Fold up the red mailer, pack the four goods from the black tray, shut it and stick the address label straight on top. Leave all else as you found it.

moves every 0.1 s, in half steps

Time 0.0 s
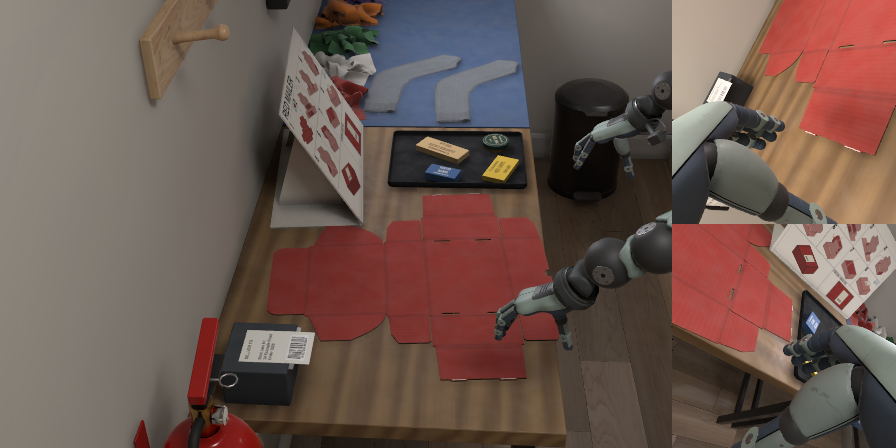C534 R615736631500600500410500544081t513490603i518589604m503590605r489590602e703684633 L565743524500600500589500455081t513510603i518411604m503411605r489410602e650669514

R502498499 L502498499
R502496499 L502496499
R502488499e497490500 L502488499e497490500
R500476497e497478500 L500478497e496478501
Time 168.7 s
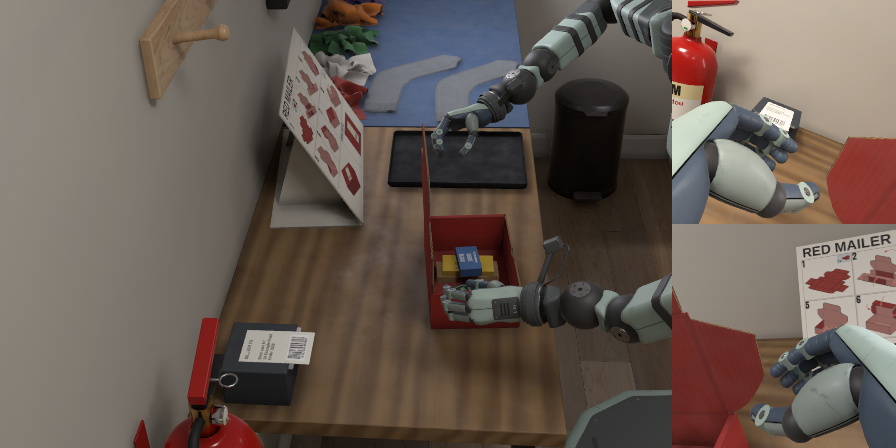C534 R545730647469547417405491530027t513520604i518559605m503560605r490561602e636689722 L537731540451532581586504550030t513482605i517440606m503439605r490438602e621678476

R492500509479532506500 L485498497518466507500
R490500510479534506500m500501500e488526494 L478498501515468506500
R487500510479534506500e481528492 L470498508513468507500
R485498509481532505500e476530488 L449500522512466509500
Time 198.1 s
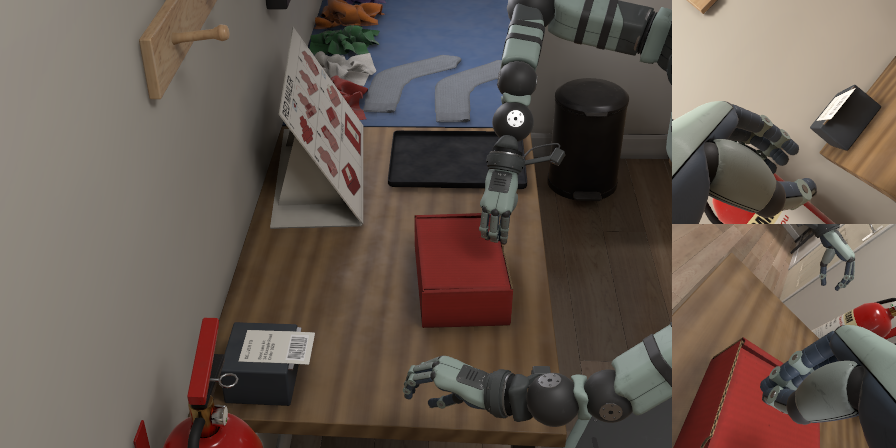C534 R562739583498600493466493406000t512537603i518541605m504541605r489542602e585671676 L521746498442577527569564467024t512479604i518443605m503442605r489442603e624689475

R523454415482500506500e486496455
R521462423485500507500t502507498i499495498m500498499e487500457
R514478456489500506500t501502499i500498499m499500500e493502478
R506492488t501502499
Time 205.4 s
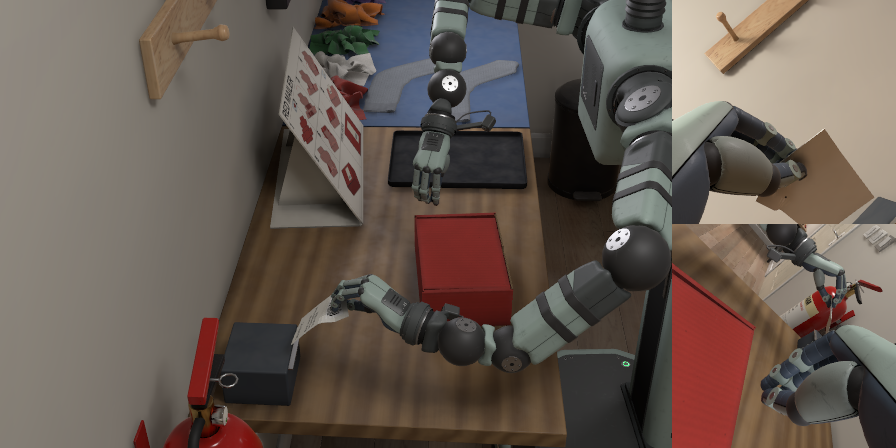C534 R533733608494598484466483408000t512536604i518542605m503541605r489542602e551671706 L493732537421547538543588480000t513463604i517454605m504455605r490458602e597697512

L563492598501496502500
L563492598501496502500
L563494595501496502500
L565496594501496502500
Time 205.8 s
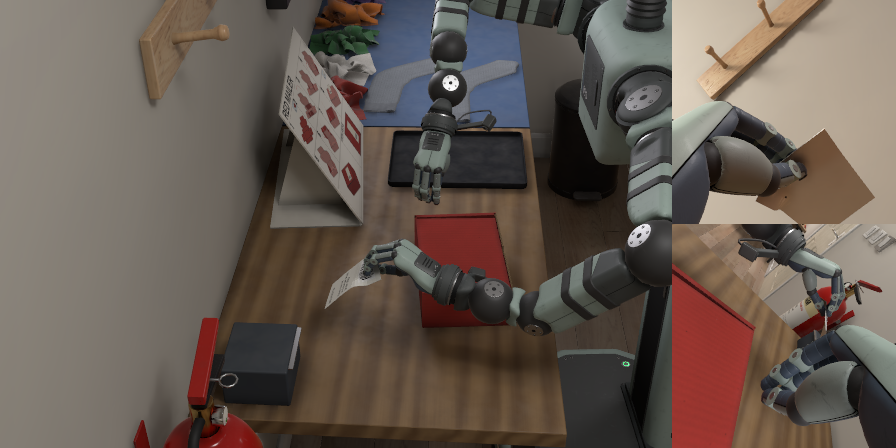C534 R534733608494598484466483408000t512536604i518542605m503541605r489542602e551671706 L506730558419546536542589482000t513463604i517454605m504455605r490458602e603695510

L564496592500496503500
L565496591500496503500e490526507
L566498588501494502500e486538511
Ri499497500 L566498586502496503500e479550519
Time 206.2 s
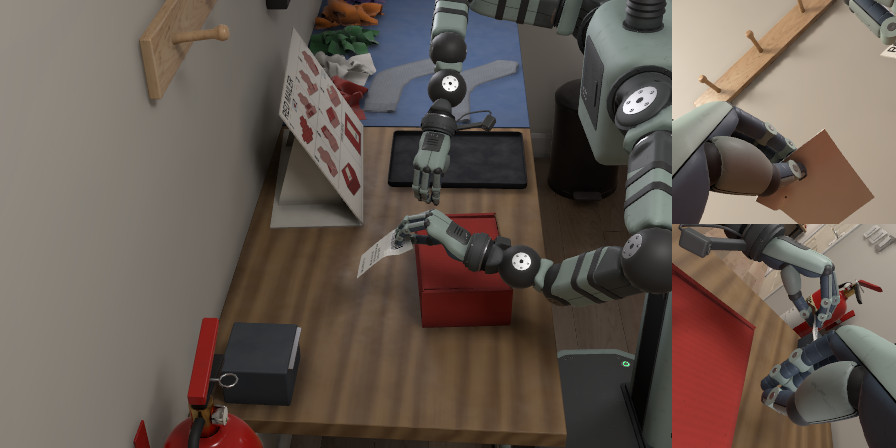C534 R534733608494598484466483408000t512536604i518542605m503541605r489542602e551671706 L520730577417545533542589483000t513463604i517454605m504455605r490458602e601700511

L569502576502496506500
L573508565503494510500
L585520551506494518500e510590535
Ri499497499 L594530536507494522500e541596537
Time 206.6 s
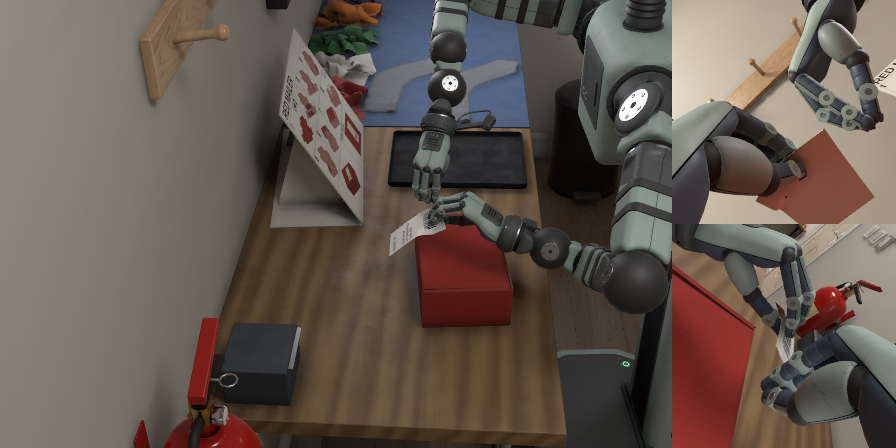C534 R533733608494598484466483408000t512535604i518542606m503541605r489542602e551671706 L535732592413538531536593488000t513463604i517454605m504455605r490458602e599715518

L590536524506494521500m500504497r500501499e556582533
L576538520503496513500e558560526
Ri500497499 L558542516e550540519
L540544512500502500500e537526515
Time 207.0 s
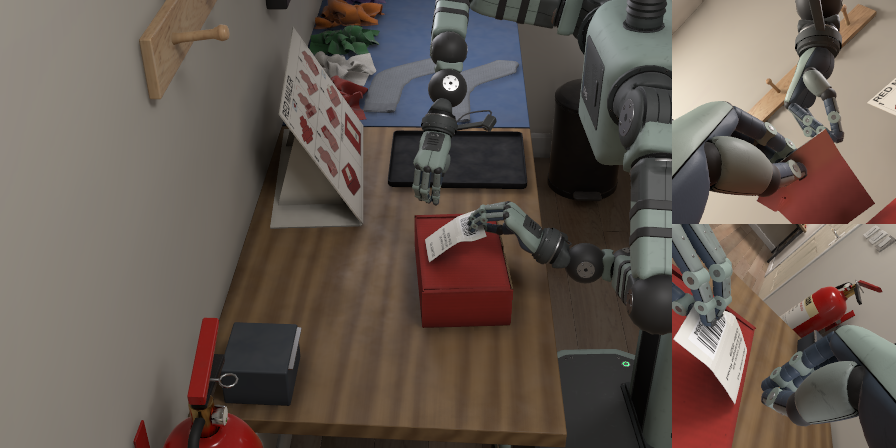C534 R534733608494598484466483408000t512535604i517542606m503541605r489542602e551671706 L551740596409528529527596491000t513463604i517454605m504455604r490459601e611729524

L525542506499502496500e530516510
L515538503498500491500e526510505
L510524503e515504503
hold
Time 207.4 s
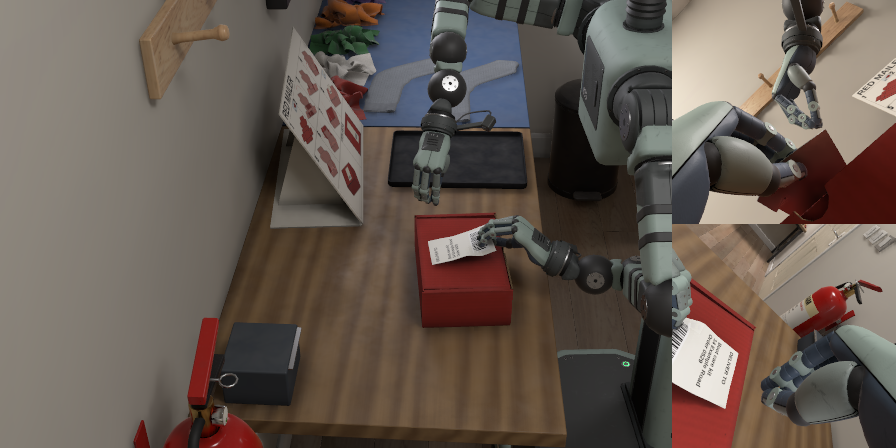C534 R534733608494598484466483408000t512535604i518542606m503541605r489542602e551671706 L555748596410532529531595490000t513463604i517454605m504455604r490459601e616732525

hold
L501498502499500498500
hold
hold
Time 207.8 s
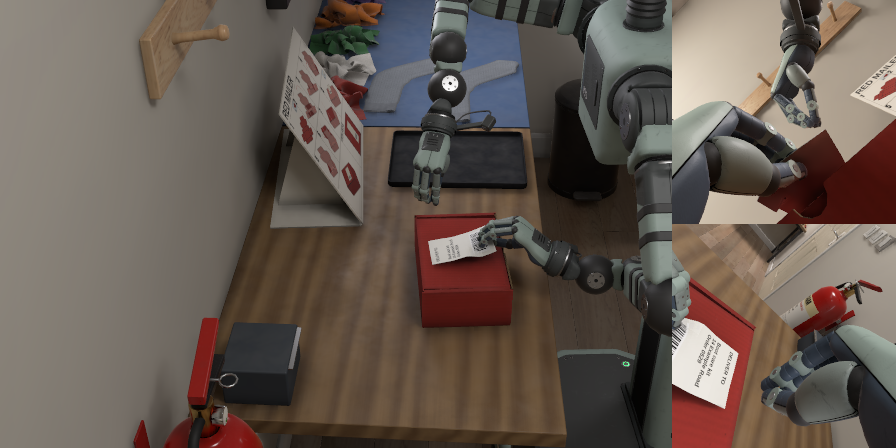C534 R534733608494598484466483408000t512535604i518542606m503541605r489542602e551671706 L555748596410533529531594490000t513463604i517454605m504455604r490459601e616731525

hold
hold
L501500502
L500500500
L500500500
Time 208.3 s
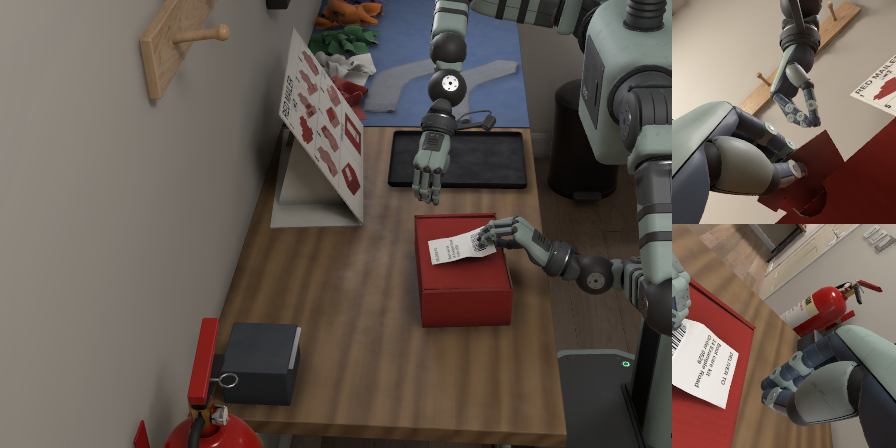C534 R534733608494598484466483408000t512535604i518542606m503541605r489542602e551671706 L555749596410533529531594490000t513463604i517454605m504455604r490459601e616731525

L501500502
hold
hold
R506520485506500498500
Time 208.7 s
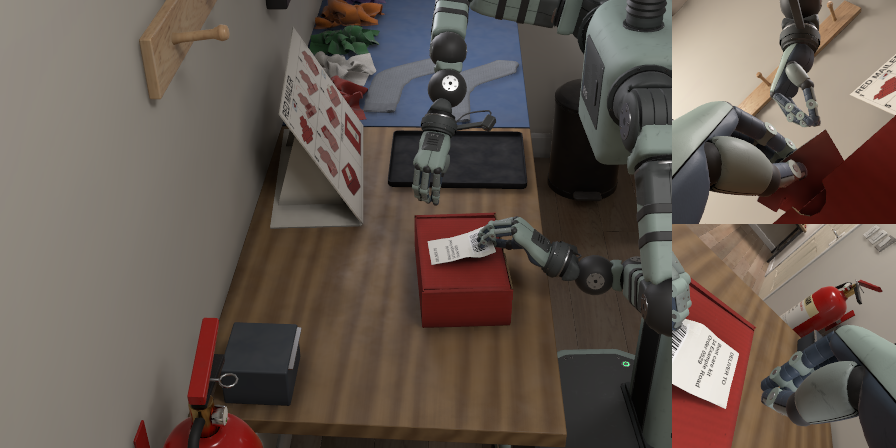C534 R534733608494599484466483408000t512535604i518542606m503541605r489542602e551671706 L555749596410533529531594490000t513463604i517454605m504455604r490459601e616731525

R511542469512500496500
R514552459514500495500
R513550457514502495500
R514550459515502496500
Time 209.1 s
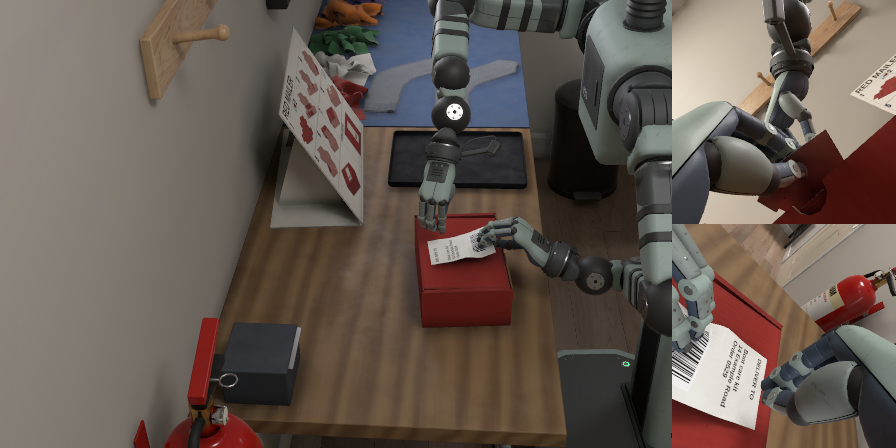C534 R536744599498600494465494407000t512535604i518542606m503541605r489542602e549673692 L555749596410533529531594490000t513463604i517454605m504455604r490459601e616731525

R513550465515500496500
R509546483e498528461
R504540502e498530494
R500524510e498522504
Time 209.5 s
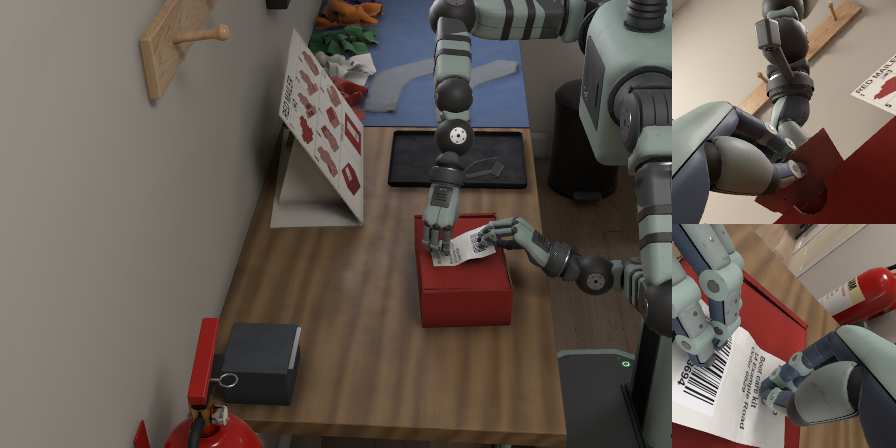C534 R538752595500600498465498406000t512535603i518541605m503541605r489542602e548678684 L555749596410533529531594490000t512463604i517454605m504455604r490459601e616732525

R501518512t501505499i500497499m501499500 Lt502493497i500506498m500502499r500499500
Rt502510496i499494497m501497499 Lt501498499i500502499m500501500r500499500
Rt502514495i499492496 Lt501500500i500499500m500499500
Lt500501500
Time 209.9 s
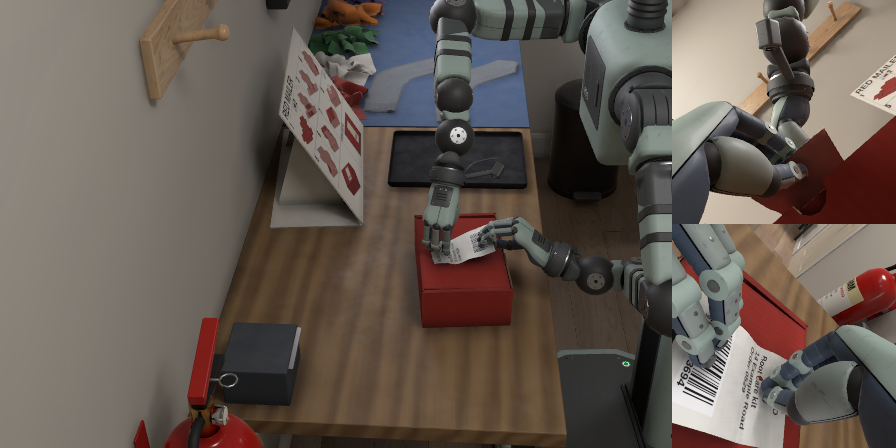C534 R538752595499600498465498406000t512537603i518542605m504540604r489542602e548678684 L555749596410533529531594490000t513464604i517453605m504455604r490458601e616732525

Ri499492497m500497499 Li500499500m500498500r500499500
Lt500501500i500499500m500498500
R501518512504500499500 Lt500503500i500497500m500496500r500497500
Lt500510500i500493500m500493501r500492500
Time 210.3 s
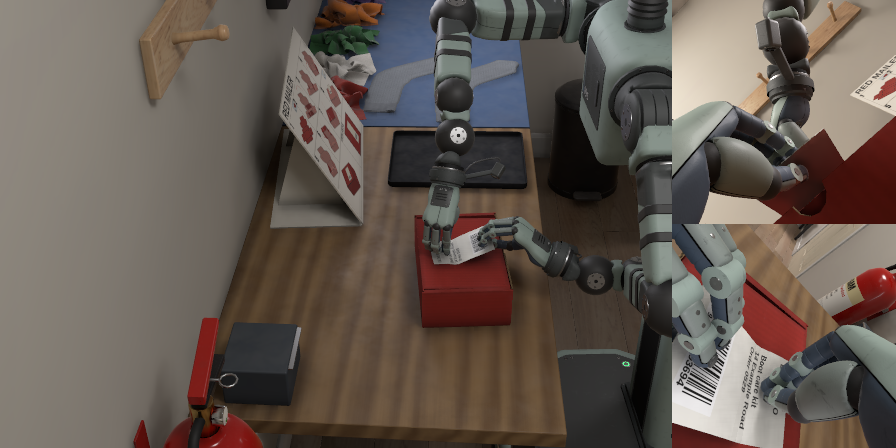C534 R538752595499600498465498406000t511537603i518541605m504541605r489542602e548678684 L555749596410533529531594490002t513466604i517451605m504452604r490456601e616732525

Lt500514500i500492500m500491501r500492500
Lt500514499i500494500m500494501r500491501
Lt500510499i500498500m500498500r499493501
Lt499506499
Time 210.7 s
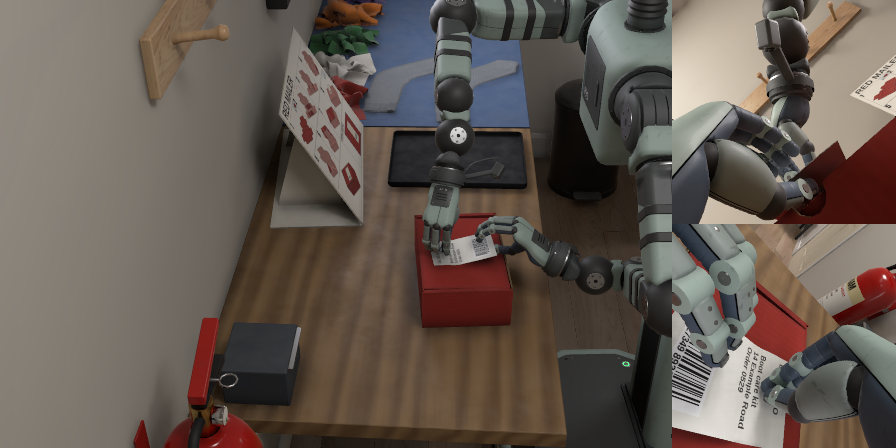C534 R538752595500600499465498406000t511538603i518541605m504541605r489542602e548678684 L555749596410533529531594490022t514480604i517445605m503445605r490446602e616732525

L503498500
L510500500t499502500r500499500
L517500499t498501500e517498499
R500518510 L523498500t498500500e523496497
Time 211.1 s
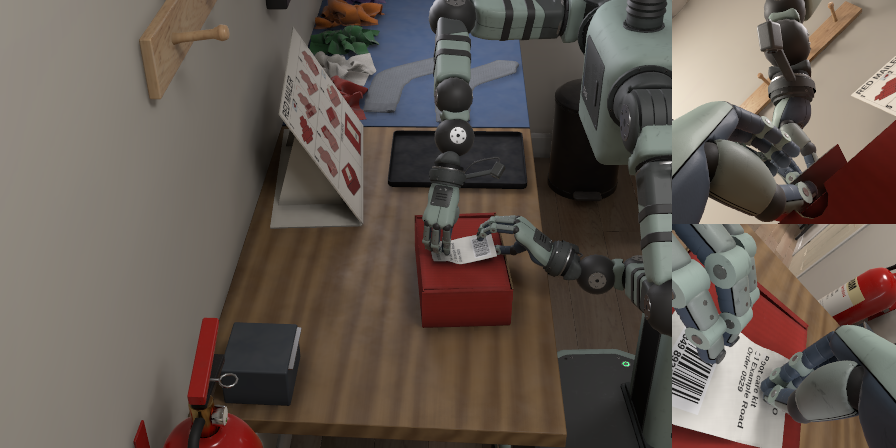C534 R538752595500600499465499406000t511537603i518541605m504540604r489542602e548678684 L556748596410533529531595490023t511481604i517445605m504445605r489444602e617732525

L528496501t500499500e525496496
L536492500t502497500e529494495
L546488500t503495500e538490494
L548484501t504494500e541486494
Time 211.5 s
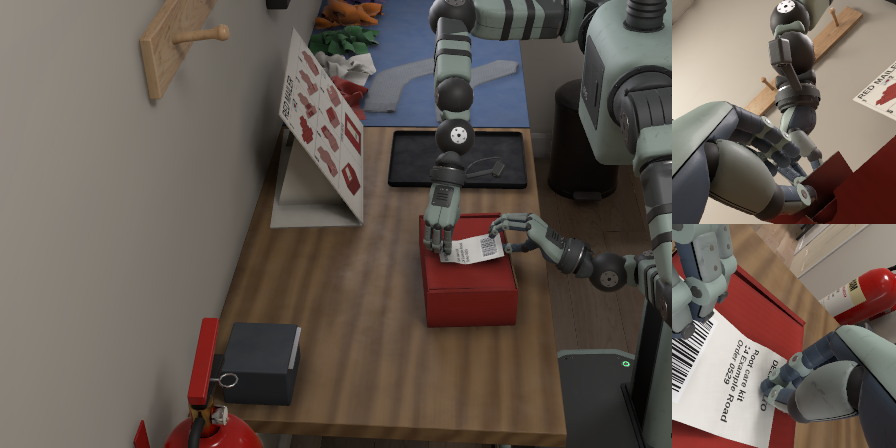C534 R538752595500600499465499406000t512537603i518541605m504540604r489542602e548678684 L562747596410532529531595490024t510482605i517445605m504445605r489444602e623730524

L547486502e538486494
L528490501t502496500
Lt500499500
hold
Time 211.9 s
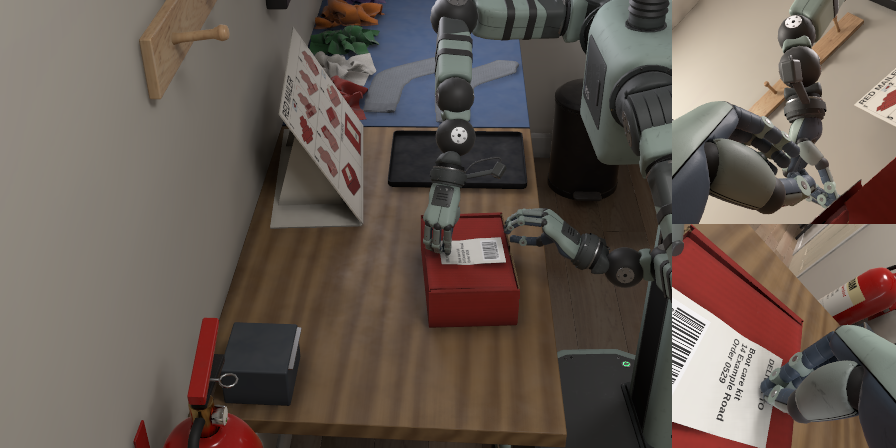C534 R538752595500600499465499406000t511537603i518541605m504540604r489542602e548678684 L567745596410533529531594490018t513476605i517445605m504445605r489444602e628728523

hold
hold
hold
L498500501
L496502501
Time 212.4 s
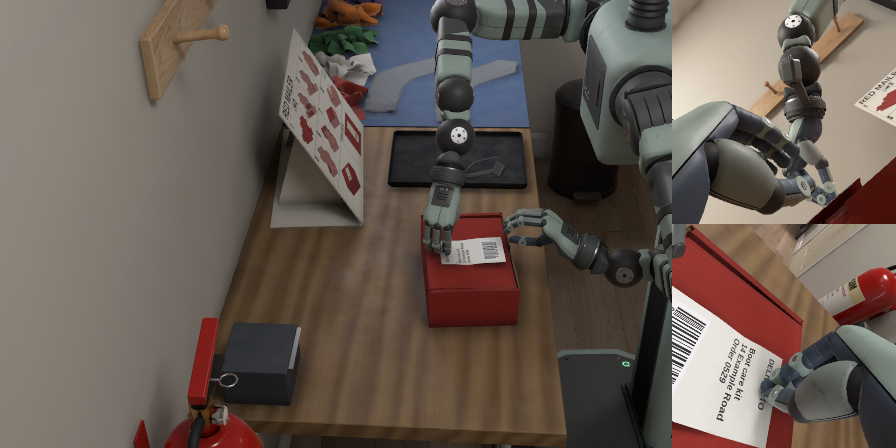C534 R538752595500600499465499406000t511537603i518541605m504540604r489542602e548678684 L567745596410533529531594490019t513477604i517445605m504445605r489444602e628729523

hold
L498500501
hold
hold
R497502510 L495492461498510494500e498444461
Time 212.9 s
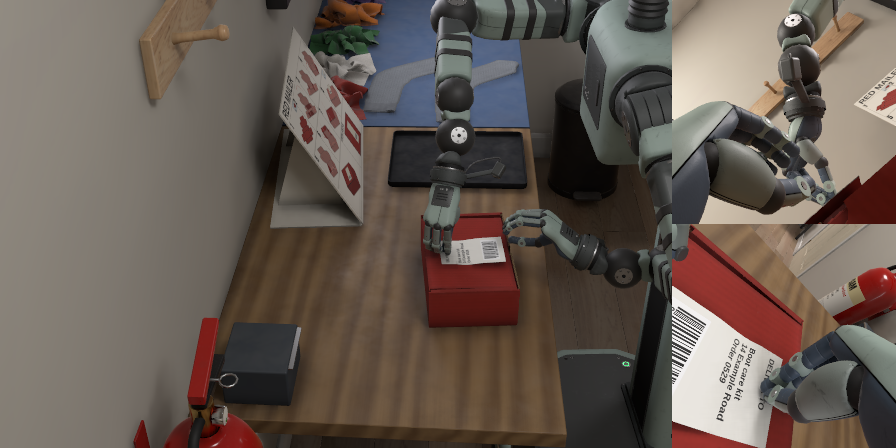C534 R538752595500600499465499406000t511538603i518541605m503540605r489542602e548678684 L567745595411533530531594490019t513477604i517445605m504445605r489444602e628729523

R502486509 L489484420496520488500e481386429
R523476500 L484480407495524486500e465366431
R549474495 L479480410493522488500t500502500i500498500m500498500r500498500
R563486497t503511496 L477482414492518486500t500505500i500494500m500494500r500495500
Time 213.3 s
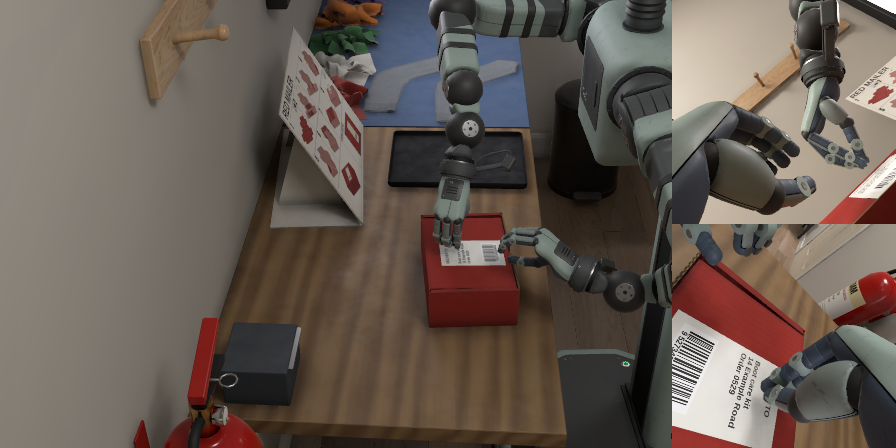C534 R544748595500600500465500406000t511538603i518542605m503541605r489542602e549675683 L563742575421544543538590479020t513477605i517444605m503444605r489444602e621703510

R556502500 L471482414491514485500t500509500i500491500m500491500r500491500
R535520503 L467482414491512485500t500511500i500489500m500489500r500489500
R514534505t503509496i499493497m500497498 L464484417489512483500t500511500i500489500m500489500r500489500
R501524504t502502499i500497499m500499499 L464486417489510483500e498420504
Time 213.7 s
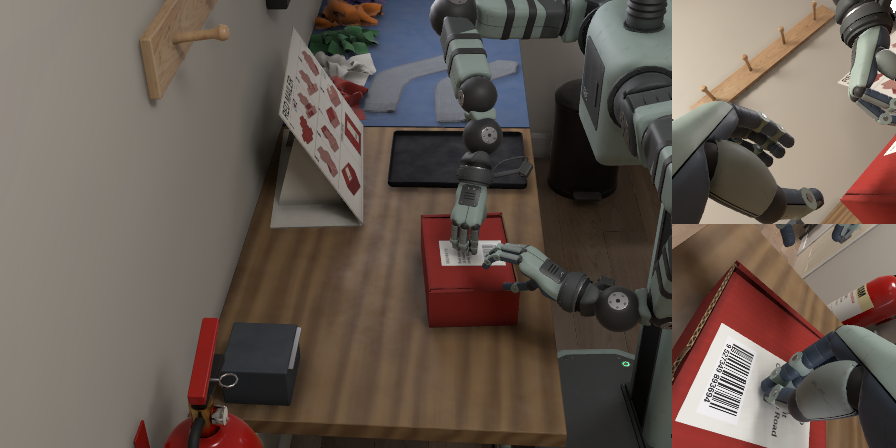C534 R550752595500600500465500406000t511537604i518541605m503540604r489542602e549676682 L555738557431556546547583468045t513489605i517432605m503432605r489431602e615680508

R502506503t501500500i500498500m500500499 L467486422489508486500e509442505
R504492502t502507498i499495498m500499499 L479490450494504492500e512470503
R510480500t503512495i499492496m501497498
R537478499t503513495e501494492
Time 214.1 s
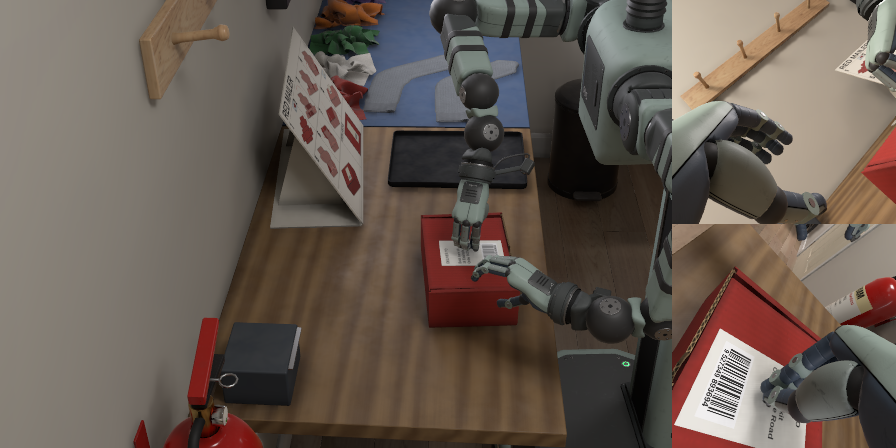C534 R552750595500600500465500406000t511537604i518540605m504541605r489542602e549675682 L551737548436561546550579464049t513491605i517429605m503429605r489429602e617672508

R564490501t503512495e502498486
R550512502t503510496i499495498m500497499 L504498502
R521528504t503509496
R504522505
